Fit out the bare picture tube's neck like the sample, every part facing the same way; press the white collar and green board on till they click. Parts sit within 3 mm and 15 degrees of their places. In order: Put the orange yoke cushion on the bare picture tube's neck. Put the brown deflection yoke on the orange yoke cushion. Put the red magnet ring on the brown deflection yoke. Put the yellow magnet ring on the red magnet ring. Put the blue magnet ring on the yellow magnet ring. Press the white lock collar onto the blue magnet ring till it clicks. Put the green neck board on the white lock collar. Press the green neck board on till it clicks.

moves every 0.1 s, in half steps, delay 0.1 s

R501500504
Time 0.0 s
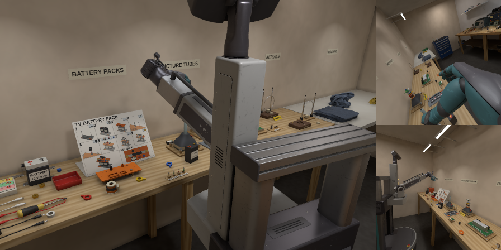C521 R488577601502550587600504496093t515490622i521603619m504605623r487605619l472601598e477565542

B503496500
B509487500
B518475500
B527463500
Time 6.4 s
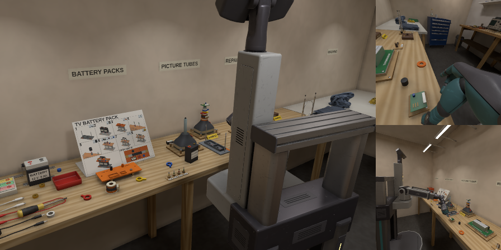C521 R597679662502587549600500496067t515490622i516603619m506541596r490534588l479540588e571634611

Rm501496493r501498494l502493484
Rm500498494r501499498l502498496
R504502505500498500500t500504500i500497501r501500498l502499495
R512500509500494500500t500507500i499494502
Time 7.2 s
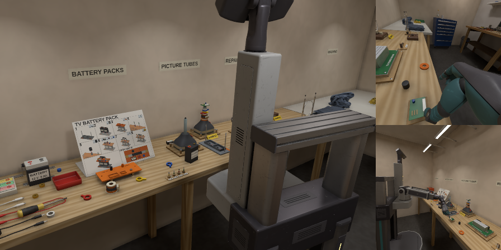C521 R605679667495587548600500509045t515503621i515591622m506537587r492532578l481533571e580633612

R578500544502462499500t500505496i500495493
R585504546502462499500t500501498i500497494
R583510546501460497500t500502498i500499500
R580516545501460497500t500507496i500495501m501499498r500499499l501500499
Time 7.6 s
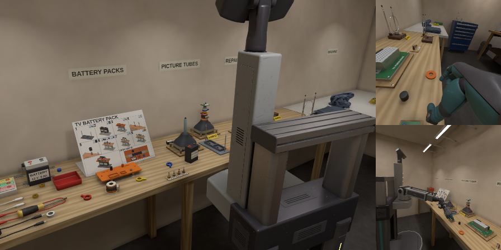C521 R621680676482587545593501536037t515509615i515585614m506537587r492532578l481533571e601634616

R577522542500462500500t500501497i500500499m500499500r499500500l501500500
R574528541500462500500t500503501i500496499m500499499r500500499l501500499
R565530538502466499500t500507500i501491498m500499496r500499496l501499496
R554530531502472499500t500498499i500502499m500501500r500500501l501500500
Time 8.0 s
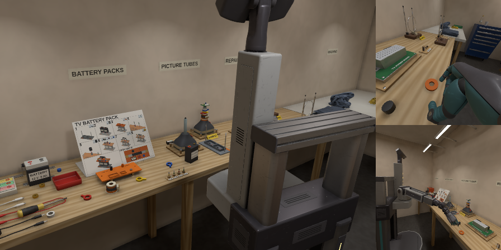C521 R635686684470587539580501560028t515515614i515579614m506536585r492531577l482532569e622639622

R538524522502480499500m500501502r500500501
R523516515501486497500
R511510507m500500501
R503504503500498500500
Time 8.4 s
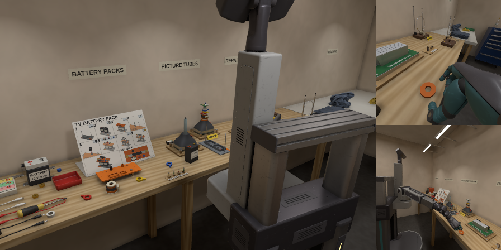C521 R641690688467587536573500568035t515511612i515585613m506536587r492531578l482532570e631643625

hold
hold
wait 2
R496506508
R495512515
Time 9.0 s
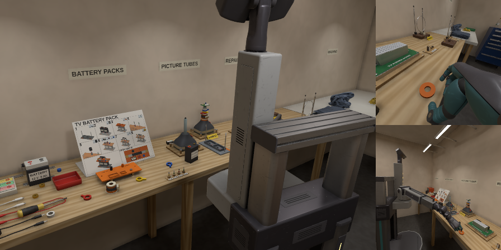C521 R641690688466587536573500568035t515510612i515585613m506536587r492531578l482532570e631643626

R492520524
R489528534
R490534536
R492538531
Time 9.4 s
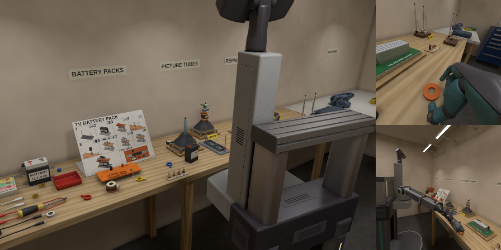C521 R639696694466587536573500568035t515510612i515585613m506536587r492531578l482532570e630648632

R493536522
R494532513
R498522505
R499514503
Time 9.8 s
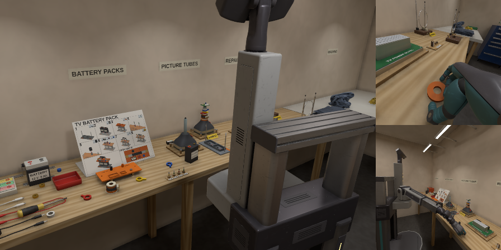C521 R639701697466587536573500568035t516510612i515585613m506536587r492531578l482532570e629653635

R498512501
Rt497500501
hold
Ri499499500
Rt496500501
Rt496500502
Rt497502498i499497498
R497512503t499506495i500494493
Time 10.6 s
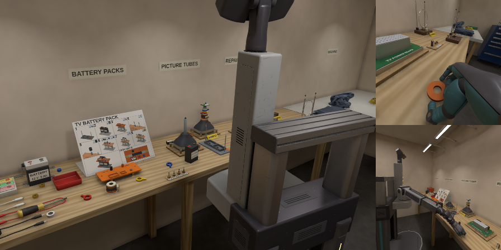C521 R639702697466587536573500568035t517511612i516585613m506536587r492531578l482532570e630653635

Ri501494493
Rt500506497i501494495
Rt499501499i500500499
Rt499503500i500498501m500499499r500500499l500500499
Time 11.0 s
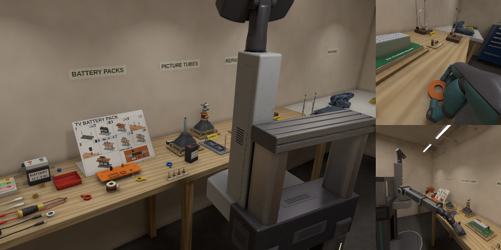C521 R638703697466587536573500568026t517517607i516580606m506536587r492531578l482532570e629654635

Ri500497501m500498496r500499496l501500497
R499504503i500496499l501499496
R497506503m501498496r500499496l501499496
R497508503m501499496r500499496
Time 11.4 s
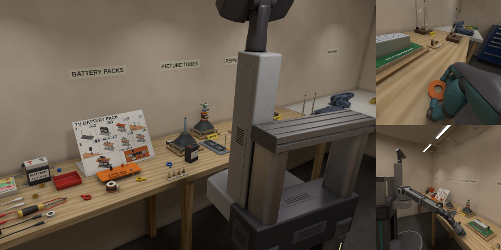C521 R638703697466587536573500568025t517517607i516579606m507534582r492530574l482531565e629654635

R497510503r500499496l501500498
Rm500500497
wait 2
R498504505
R497496503
R495478504
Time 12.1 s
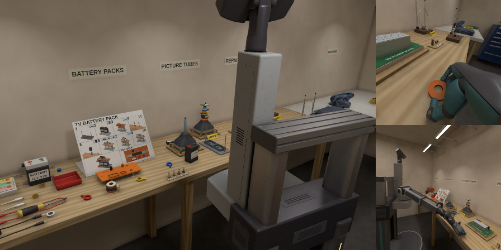C521 R638703697466587535573500569025t516517607i516579606m507534579r492529571l483531564e629654635

R494456500
R486434497
R472422493
R449422489
